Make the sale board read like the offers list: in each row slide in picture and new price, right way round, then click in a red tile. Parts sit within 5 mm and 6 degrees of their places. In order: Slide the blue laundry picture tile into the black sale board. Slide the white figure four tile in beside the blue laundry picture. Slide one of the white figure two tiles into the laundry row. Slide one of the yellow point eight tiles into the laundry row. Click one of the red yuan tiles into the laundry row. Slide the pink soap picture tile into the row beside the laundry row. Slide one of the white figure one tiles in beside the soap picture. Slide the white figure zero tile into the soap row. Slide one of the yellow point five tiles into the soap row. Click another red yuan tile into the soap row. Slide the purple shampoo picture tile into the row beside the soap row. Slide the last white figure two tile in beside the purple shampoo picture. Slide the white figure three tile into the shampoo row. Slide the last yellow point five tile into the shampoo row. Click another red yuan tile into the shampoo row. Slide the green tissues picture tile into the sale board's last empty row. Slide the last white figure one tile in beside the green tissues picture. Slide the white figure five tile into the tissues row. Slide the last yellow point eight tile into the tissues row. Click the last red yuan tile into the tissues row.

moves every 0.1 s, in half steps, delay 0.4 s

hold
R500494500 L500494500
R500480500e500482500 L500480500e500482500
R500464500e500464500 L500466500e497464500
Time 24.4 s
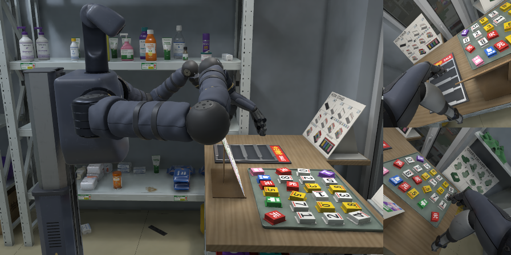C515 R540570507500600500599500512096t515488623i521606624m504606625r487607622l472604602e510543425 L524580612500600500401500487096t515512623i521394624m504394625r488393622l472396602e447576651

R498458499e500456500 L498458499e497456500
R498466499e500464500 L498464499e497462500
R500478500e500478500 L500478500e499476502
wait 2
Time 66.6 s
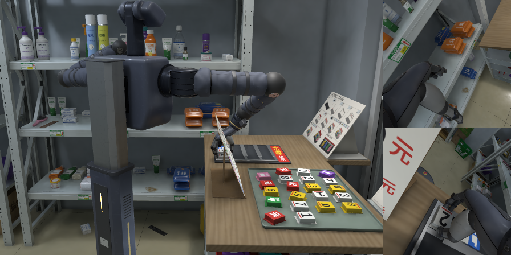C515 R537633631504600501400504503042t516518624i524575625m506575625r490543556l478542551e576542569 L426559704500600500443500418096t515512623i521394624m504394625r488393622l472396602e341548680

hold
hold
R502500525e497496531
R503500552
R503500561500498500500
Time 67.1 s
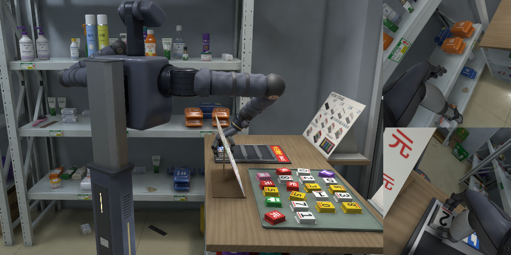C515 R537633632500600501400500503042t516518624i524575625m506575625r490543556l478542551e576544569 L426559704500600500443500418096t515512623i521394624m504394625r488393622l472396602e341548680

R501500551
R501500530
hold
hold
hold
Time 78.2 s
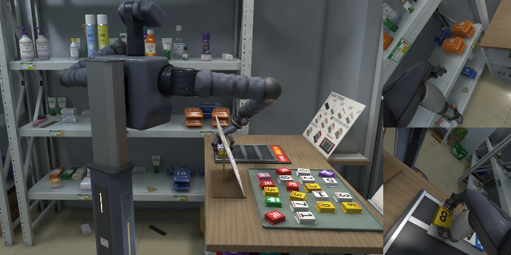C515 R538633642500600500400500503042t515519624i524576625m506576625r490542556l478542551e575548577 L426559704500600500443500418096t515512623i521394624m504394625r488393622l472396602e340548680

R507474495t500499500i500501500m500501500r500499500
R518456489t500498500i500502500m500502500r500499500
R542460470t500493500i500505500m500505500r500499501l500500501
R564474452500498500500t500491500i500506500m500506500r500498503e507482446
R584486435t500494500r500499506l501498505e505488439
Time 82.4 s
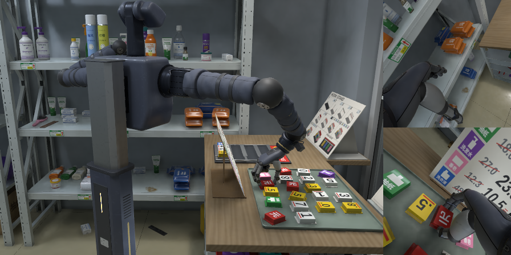C515 R573634554500600500400500496043t515519624i524577625m506577625r490540565l478539558e559541509 L426559704500600500443500418096t515512623i521394624m504394625r488393622l472396602e340548680

R549490615t506549477i498471492m500474490r500500497l500500498
R547496621500502500500t505545481i498474493m500476492l500501498e557502606
R532498619t504541484i498477494m500479493r500501497l500501498e545498604
R519498613501502498500t504537487i497480495m499481494l500501498e533500597
R501500603501502498500t503534489i498481496m499482495e524504583
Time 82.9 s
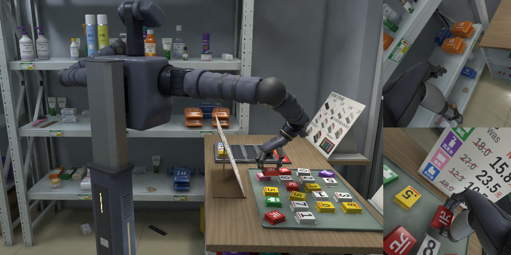C515 R579624568499600500400499497041t515520624i523576625m505576625r490540561l479540555e564541517 L426559703500600500443500418096t515512623i521394624m504394625r488393622l472396602e340548680

R485498598501502498500t503532490i498482496m500483495r499501499l500501499
R464498588t503531490i498483496m500484495
R444500578501502498500r499501499
R423500569500502500500t504537487i498480495m499481493r500502499
R407498560500502500500t505545482i498475493m499477491e502498525
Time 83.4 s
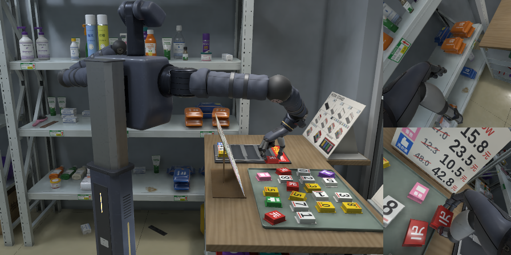C515 R586624599499600500400499499041t514519624i524576625m506576625r490541557l478541552e575542544 L426559704500600500443500418096t515512623i521394624m504394625r488393622l472396602e340548680

R391500554t506549478i498473492m499475490e502496523
R382500549502502501500t506550478m499474490e502494525
R383506539502502501500t506549478m499475490e501500530
R395510531t506548479m499476491e501504527
R419514521500502500500t506545482i497476494m499477492e499508528
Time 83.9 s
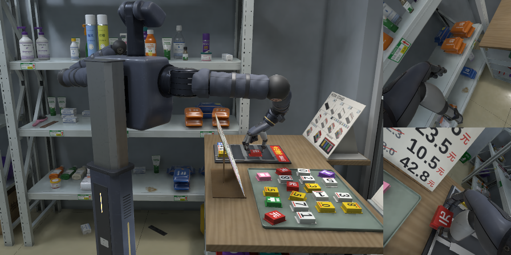C515 R569624620500600499400500500041t514519624i524575625m506576625r490543556l478542551e576543556 L426559704500600500443500418096t515512623i521394624m504394625r488393622l472396602e340548680

R447514513t505542484i497478494m499479493e499506523
R474508506t505539486i497479495m498480494
Rt505537487i497481495m498482494
R500500500502500501500t505535489i497481496
Ri498482496m500483495
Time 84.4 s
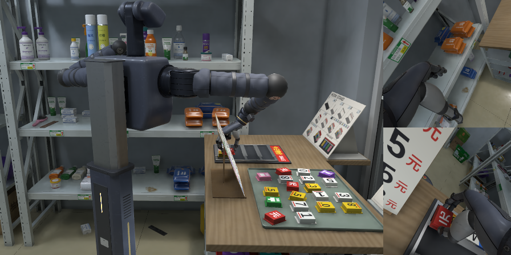C515 R541626629500600499400500502041t514519624i525575625m507576625r490543556l478542551e576543564 L426559704500600500443500418096t515512623i521394624m504394625r488393622l472396602e340548680

R501502498t504537488i498480495m500482494
R500516500501502493500
R497530503502502488500t504540486i498478495m499480494
R495526503502500491500t504542484i498477494m499479493
R496516502500500497500t504543484
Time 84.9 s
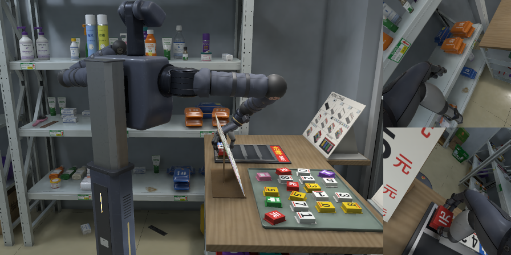C515 R537627630500600500400500502041t515519624i523576625m506575625r490543556l478542551e576544565 L426559704500600500443500418096t515512623i521394624m504394625r488393622l472396602e341548680

R500510500500500506500
R504508498501500511500
R504504498501500508500t504541485i498478494m499480493
hold
hold
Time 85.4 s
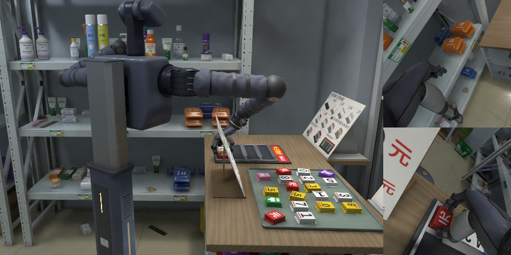C515 R537632631506600501400506503041t515519624i524575625m506575625r490543556l478542551e576545567 L426559704500600500443500418096t515512623i521394624m504394625r488393622l472396602e341548680

R500512500
R500520500
R501528498
R501536498t505543484i498479495
R501538498t505544483
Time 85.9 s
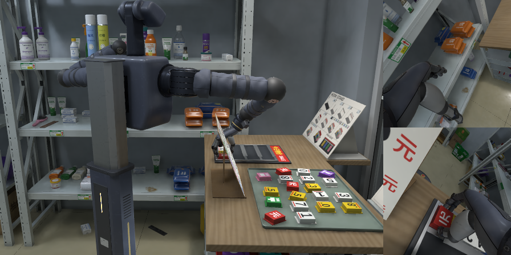C515 R537633631500600501400500503041t515519624i524575625m506575625r490543556l478542551e576547566 L426559704500600500443500418096t515512623i521394624m504394625r488393622l472396602e341548680

R503538500t506549480i498477494m500479493
R504530498t506552477i497475493m500478492
R503522497t506554475i497474492m499477492
R503512497e500498503
R503502497t506553476e500492506
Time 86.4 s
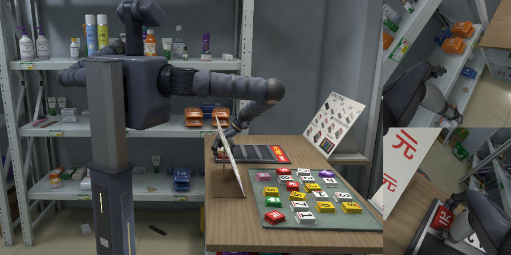C515 R537634631500600502400500503041t515517624i524574625m506573624r490543556l478542551e576548567 L426559703501600500443500418096t515512623i521394624m504394625r488393622l472396602e341548680

R501502498t506551478i498475493m500477492e500496503
Rt506548481i498477494m500479493
Rt505545483i498479495m499481494
Rt504541485i498480495m499482494
R501502498t503537488i498482496m499484495
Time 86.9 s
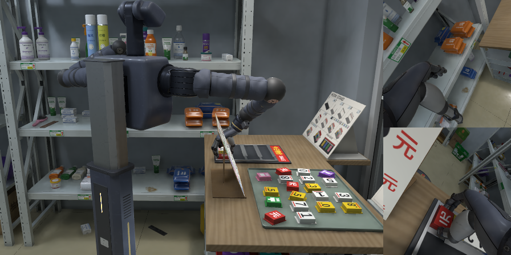C515 R537634631500600501400500503041t515518624i523574625m506574624r490543556l478542551e576547567 L426559704500600500443500418096t515512623i521394624m504394625r488393622l472396602e340549680

R501500498t503536489i498483496m500485496
R501496498t503535489
Rt504536489m500484495
Rt504539487i498481495m499483494
Rt504542485i498479494m499481493
Rt505543484m499480493
Rt503534490i499484496m500485495
R500494500t501512498i500494499m500495499
R501488498t500499500i500501500m500501500
R507470495500504500500t500498500i500502500m500502500
R516454490500510500500t500497500i500503500m500503500
R536458476500524500500t500495500i500504500m500504500
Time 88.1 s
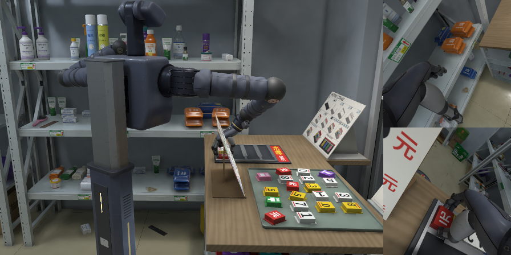C515 R537634631500600501400500503041t515518624i524574625m506574624r490543556l478542551e576547567 L426559704500600500443500418096t515512623i521394624m504394625r488393622l472396602e340548680

R558474460500540500500t500493500i500506500m500506500r500499502l500500503
R575486446500552500500t500496500i500504500m500504500r500498506l500499504
R583494434500560500500r500498504l501498506e480490388
R578498424499564502500t501501500r500498506l500499503e470488385
R569498422499564502500r500499505
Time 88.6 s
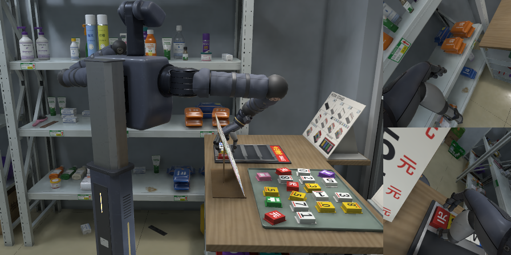C515 R541626628500600501401500512049t515514624i524578625m506578625r490543556l478542551e576544559 L426559704500600500443500418096t515512623i521394624m504394625r488393622l472396602e341548680

R559500416500564500500l500500502
R549500408500564500500m500500501
R537500401500564500500r500500501
R529502398498562499500r500500501e417496397
R521514405497556500500l501500501e421498417
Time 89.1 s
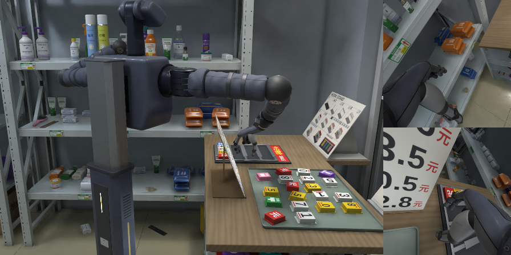C515 R561624611500600501422499562056t515511624i524582625m506582625r490540563l478540556e570541529 L426559704500600500443500418096t515512623i521394624m504394625r488393622l472396602e341548680

R515526415499548502500
R511530438500536500500
R507528458500524500500l500499501
R503518479498512499500
hold
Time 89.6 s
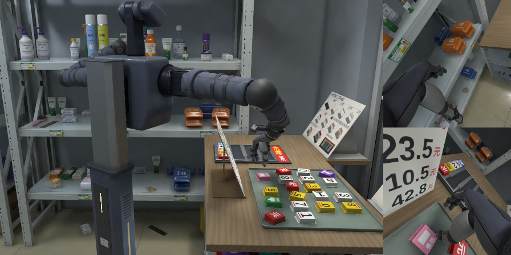C515 R571625585500600500469500595056t515511624i524582625m506582626r490540566l478540559e551540501 L426559703500600500443500418096t515512623i521394624m504394625r488393622l472396602e340548680

hold
hold
hold
R504516501500502500500
R506530502
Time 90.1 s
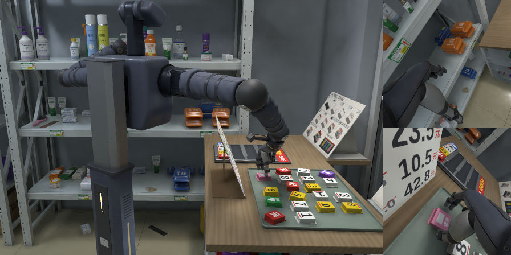C515 R573631575500600500488500599056t515511624i524582625m506582626r490540566l479539560e544540495 L426559704500600500443500418096t515512623i521394624m504394625r488393622l472396602e340548680

R504522501500502500500
hold
hold
hold
R500500500
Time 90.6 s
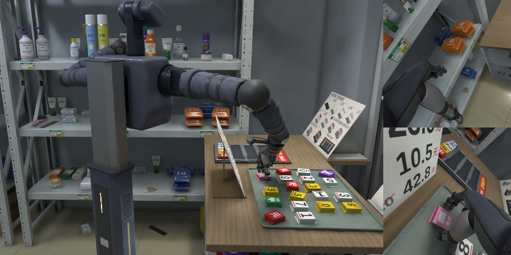C515 R574635575500600500489500599056t515511624i524582625m506582626r490540566l479539560e546540496 L426559704500600500443500418096t515512623i521394624m504394625r488393622l472396602e340548680

hold
hold
R500500503
hold
R500500500
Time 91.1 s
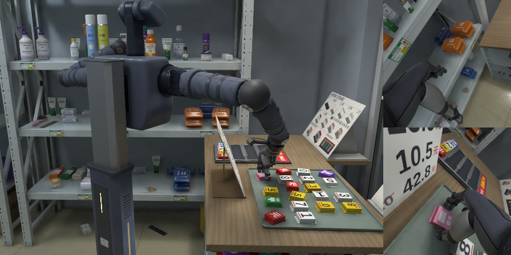C515 R574635575500600500490500599056t515511624i524582625m506582626r490540566l479539560e546540497 L426559704500600500443500418096t515512623i521394624m504394625r488393622l472396602e340548680

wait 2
Rt500509500i500492500m500491500
R497500500t500512500i500488500m500488500
Rt500512500i500488500m500488500
R498498499t500501500i500495500m500498500
R500486500t500505499i499498499m500497498l500500499
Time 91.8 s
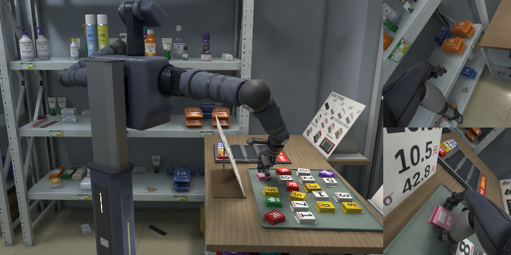C515 R574635575500600500490500599056t515511624i524582625m506582626r490540566l479539560e547540497 L426559704500600500443500418096t515512623i521394624m504394625r488393622l472396602e340548680

R502472501500498500500t501517496i499494498m500492496r500500497l501500498
R506460508500492500500t502528493i498489498m500488496l501500497
R516456519502482501500t502529492i499487497m500487496r500500497
R531466534500466500500t502529492i499485497m499485496r500500497l501500497
R544482548500452500500r500500497
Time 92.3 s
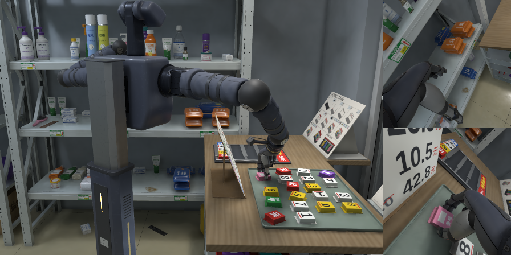C515 R574634575500600500490500599041t515517625i524573626m506573626r490540566l478539560e546540496 L426559704500600500443500418096t515512623i521394624m504394625r488393622l472396602e340548680

R551492557499442502500r500500497l501500498
R555494562499438502500r500500497l500500498
R550496564500436500500
R545498562501434498500r500501497l500500498
R536498560501434498500
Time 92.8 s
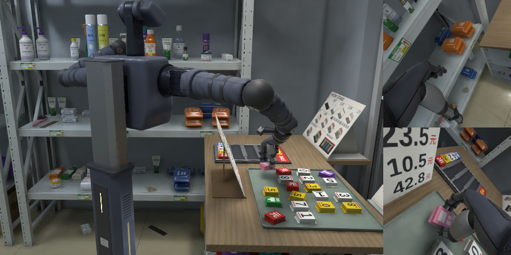C515 R580625582500600500466500594038t515519624i524573625m506573625r490540562l479539556e552541502 L426559703500600500443500418096t515512623i521394624m504394625r488393622l472396602e340548680

R530500557500434500500e545500623
R523500554498434499500r499501499l500501499
R517500551498434499500
R507500548498434499500
R498500546500434500500t503529492r500501499l500501499
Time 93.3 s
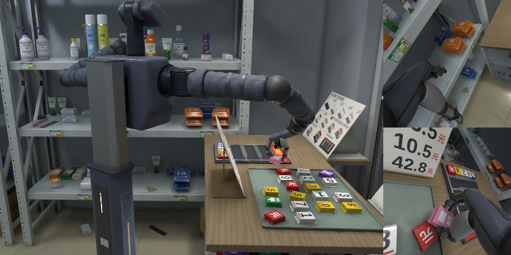C515 R592624599500600500419499559038t515519624i524572625m506572625r491541558l479539553e572541532 L426559704500600500443500418096t515512623i521394624m504394625r488393622l472396602e340548680

R488500542500434500500e498498582
R478500539500434500500
R469498537501434498500
R459500533500434500500
R450500531498434499500e494488544
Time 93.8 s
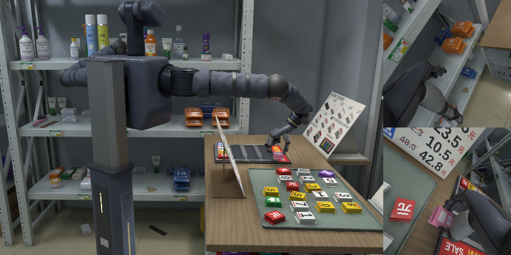C515 R595624612499600500400499500038t515519624i524572625m506572625r490541557l478540552e576544561 L426559704500600500443500418096t515512623i521394624m504394625r488393622l472396602e341548680

R444500529498434499500e492480538
R437498525500436500500
R430500524500436500500
R424500522500434500500
R421500519500436500500e489484535
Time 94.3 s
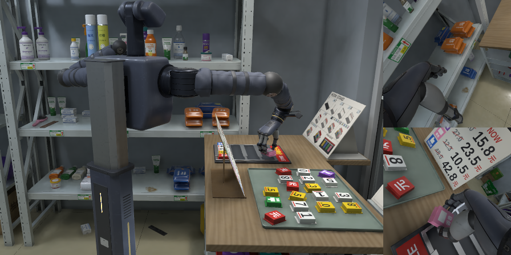C515 R586624622500600500419500442038t515519624i524572625m506572625r490542556l478541551e575542577 L426559704500600500443500418096t515512623i521394624m504394625r488393622l472396602e340548680

R425506517499442502500e488488539
R435512515499450502500e486496541
R451514511500464503500
R468512507502476501500
R485508503500488500500
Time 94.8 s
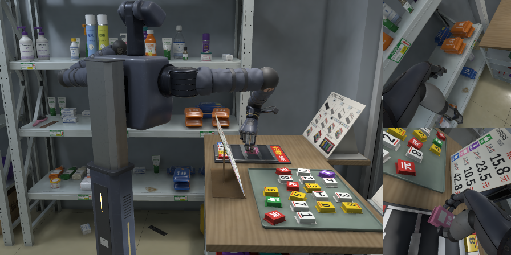C515 R567624628501600500467500406038t515519624i524572625m506572625r490542556l478541551e573538586 L426559704500600500443500418096t515512623i521394624m504394625r488393622l472396602e340548680

hold
hold
hold
hold
hold
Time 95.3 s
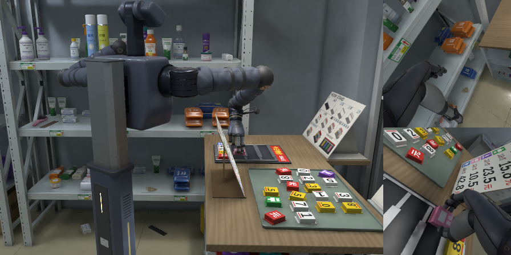C515 R555627630500600500498500400038t515519624i524572625m506572625r490542556l478541551e570538593 L426559704500600500443500418096t515512623i521394624m504394625r488393622l472396602e340548680

R500498497
hold
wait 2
R497516500500500494500
R496532499501498490500
R494530498499498492500
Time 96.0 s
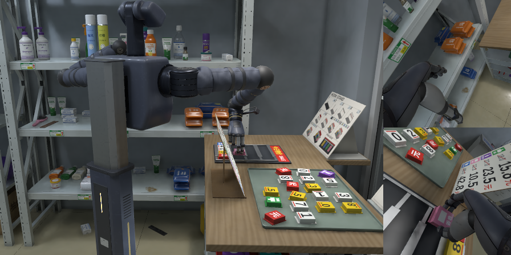C515 R555627630500600500497500400038t515519624i524572625m506572625r490542556l478541551e570538593 L426559704500600500443500418096t515512623i521394624m504394625r488393622l472396602e340548680

R496518499500500497500
R500510500500500506500
R504508501501500511500
R505504504501500508500
R501502508
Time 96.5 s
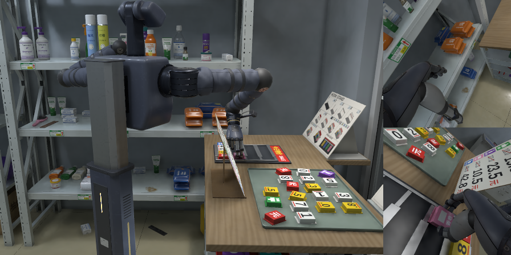C515 R554632630505600499498499400038t515519624i524572625m506572625r490542556l478541551e569541595 L426559704500600500443500418096t515512623i521394624m504394625r488393622l472396602e340548680

hold
hold
R502500501
hold
R500500503
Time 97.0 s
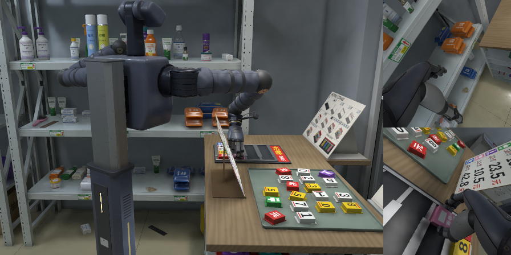C515 R554634631500600500498500400038t515519624i524572625m506572626r490542556l478541551e569542595 L426559704500600500443500418096t515512623i521394624m504394625r488393622l472396602e340548680

R501500517
R503500537
R503500555e477506546
R502500565e470506553
R503500555
R501500535502500501500
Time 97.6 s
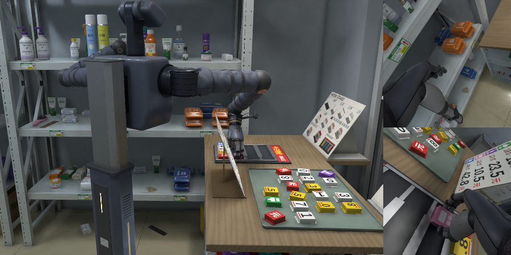C515 R555633634500600500498500400038t515519624i524572625m506572626r490542556l478541551e569543596 L426559704500600500443500418096t515512623i521394624m504394625r488393622l472396602e340548680

R500500516
hold
hold
hold
R502496501t501522495i498489498m500489497r500501500l500501500
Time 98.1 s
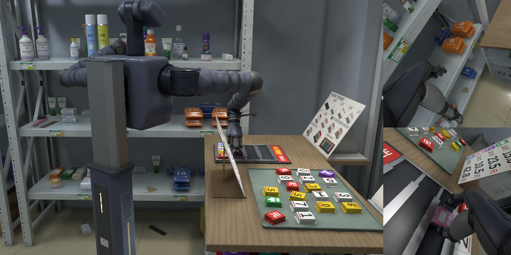C515 R555633647499600500498500400038t515519624i524572625m506572626r490542556l478541551e562545607 L426559704500600500443500418096t515512623i521394624m504394625r488393622l472396602e340548680

R503492500t500508499i499496499m500496499
R502474494500504500500t500499500i500501500m500501500r500499500l500499500
R507456485500510500500t500498500i501502500m500502500r500499500l500499500
R517458467500524500500t500496500i501504500m500504500
R526474448498540499500t500491500i500509500m500510500r500500503l500500503e531482445
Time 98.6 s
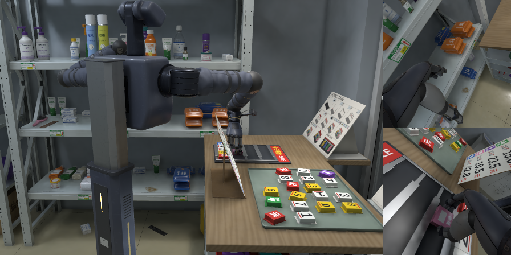C515 R555633647499600500498500400038t515519624i524573625m506573626r490542556l478541551e562545607 L426559704500600500443500418096t515512623i521394624m504394625r488393622l472396602e341548680

R536486430499554502500t500493500r500499504l501499503e537486426
R540492419499560502500t500496500r500499508l501499506
R543496416500564500500
R543498416500566500500l501500504
R542500417500566500500r500500502l500500502e520498396
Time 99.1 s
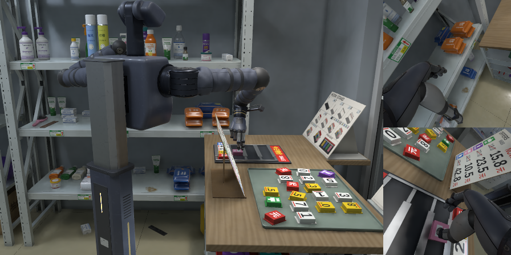C515 R559625639500600500476500403050t515513624i524579625m506579626r490541558l478540553e567540599 L426559704500600500443500418096t515512623i521394624m504394625r488393622l472396602e340548680

R542500417497564500500e512496397
R542500417499564502500m500499500r500500501l500500501e505500396
R543500416500564500500e497502392
R543500416500564500500e490500394
R541500414500564500500
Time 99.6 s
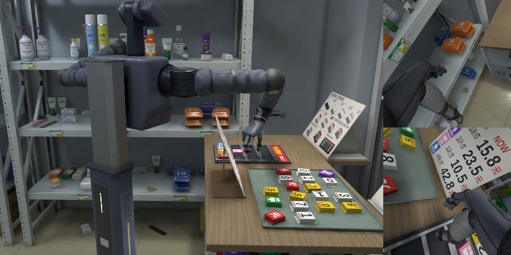C515 R571624616499600500425500434056t515511624i524582625m506583626r490540565l479539558e576539571 L426559704500600500443500418096t515512623i521394624m504394625r488393622l472396602e340548680

R542500417498564499500
R542500417498564499500
R543500416500566500500
R543500416500566500500
R542500417500564500500
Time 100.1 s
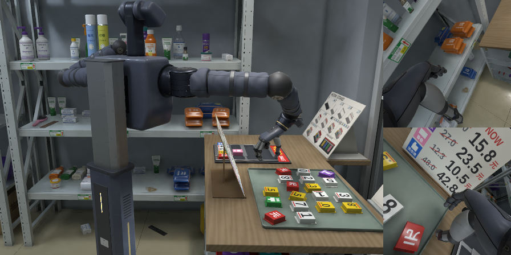C515 R583624594499600500401499489056t515511624i524582625m506582626r490540566l478539559e575540543 L426559704500600500443500418096t515512623i521394624m504394625r488393622l472396602e340548680

R542500417500564500500
R543500416498564499500
R543500416498564499500
R542500417500564500500
R542500417500564500500e461508456
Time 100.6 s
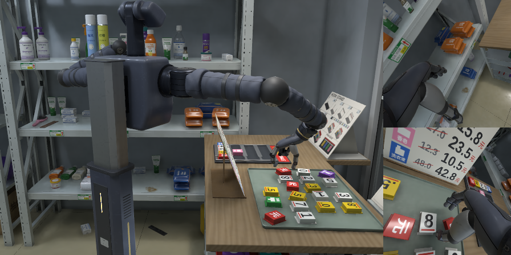C515 R595624571499600500412499548056t515511624i524582625m506582626r490540566l478539559e566541520 L426559704500600500443500418096t515512623i521394624m504394625r488393622l472396602e340548680

R542500417498564499500e460510458
R540502419498564499500
R538512425498558499500
R533524436501548498500
R525530453501536498500
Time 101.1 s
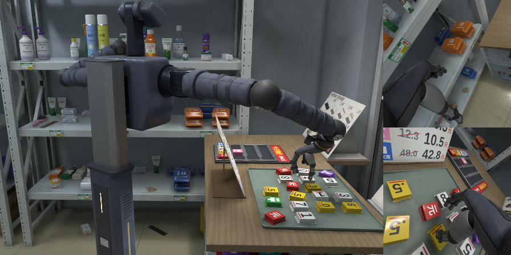C515 R606624549499600500456499590056t515511624i524582625m506582626r490540566l478539559e556542506 L426559704500600500443500418096t515512623i521394624m504394625r488393622l472396602e340548680

R516528469498524499500
R509516487498512499500
R503504497
hold
hold
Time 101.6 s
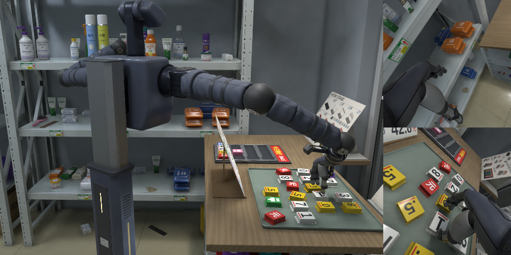C515 R615629532500600501500499600056t515511624i524582625m506582626r490540566l478539559e551544501 L426559704500600500443500418096t515512623i521394624m504394625r488393622l472396602e340548680

hold
hold
R500516500
R501530498
R503522500
R501508498
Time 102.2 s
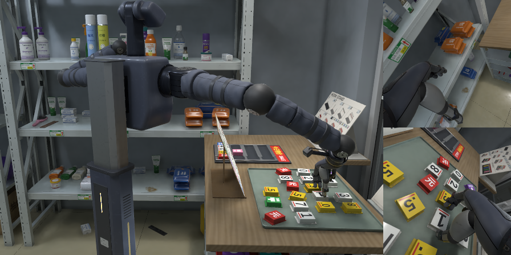C515 R616630531500600500503500600056t515511624i524582625m506582626r490540566l478539559e551544501 L426559704500600500443500418096t515512623i521394624m504394625r488393622l472396602e340548680

hold
Rm500501500
hold
hold
Rt500509500i500492500m500491500
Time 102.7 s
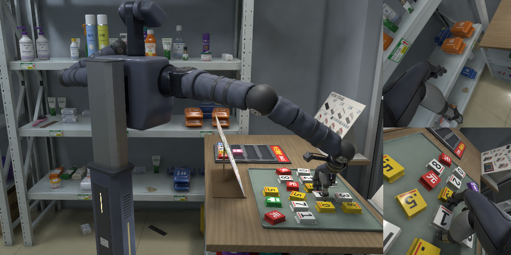C515 R616635531500600500503500600055t515511624i524582625m506581626r490540566l478539559e553545503 L426559704500600500443500418096t515512623i521394624m504394625r488393622l472396602e340548680

Rt500503500i500499500m500498500
R497500500t501512499i499494500m500494499r500500499l500500499
R497498500t501522496i499490499m500490497r500500497l501500497
R500486500t502529493i499485498m500486496
R500472503500498500500i499485497m500486496r500500497
R490460515500494500500t502528493i499484497m499485496r500500497l500500498
R480454530500486500500l500500498
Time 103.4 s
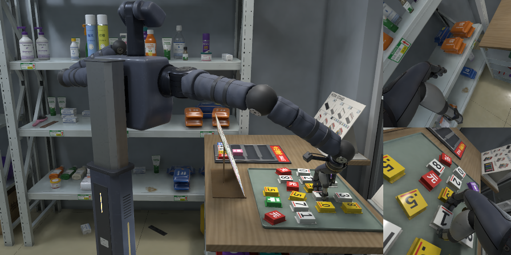C515 R616635531500600500503500600047t515516624i524578625m506578625r490540566l478539559e553545503 L426559704500600500443500418096t515512623i521394624m504394625r488393622l472396602e340548680

R466464558500474500500r500500497l500501498
R451480582500464500500t503529492r500500497l501501498
R440490601500456500500
R435494610500450503500m500486496r500501497l500501498
R434496614500448503500
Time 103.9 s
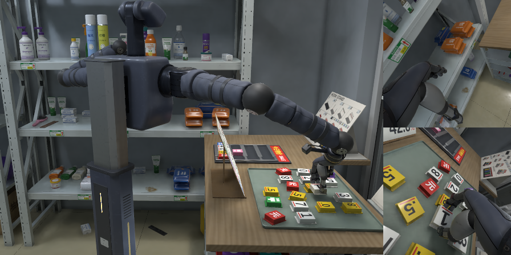C515 R614627534501600500497500600042t515519624i524576625m506576625r490540561l479540555e549543499 L426559704500600500443500418096t515512623i521394624m504394625r488393622l472396602e340548680

R432498613502448501500
R431498615502450501500
R431500615500450500500r499501499l500501499
R432500613500450500500
R432500613502448501500
